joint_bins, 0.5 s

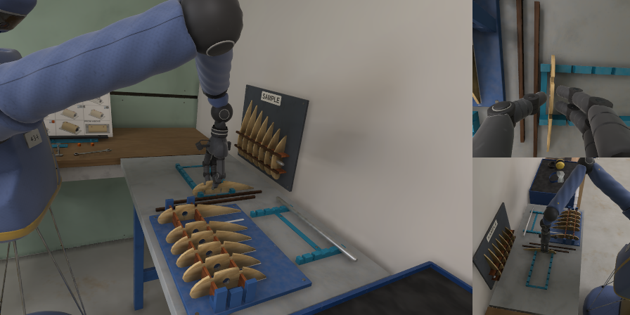R joints 119 18 -117 108 -63 22 80, 702 20 60, -1 4 -100, -16 99 4, 15, tips 0 -19 176, 15 18 178, -15 18 178. Torso joints 575. Base. Camera 439 -945 497, 32 89 -32, 95 -30 11

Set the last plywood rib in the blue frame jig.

127 128 128 128 128 128 128 13 128 132 128 128 125 128 128 124 128 128 128 128 128
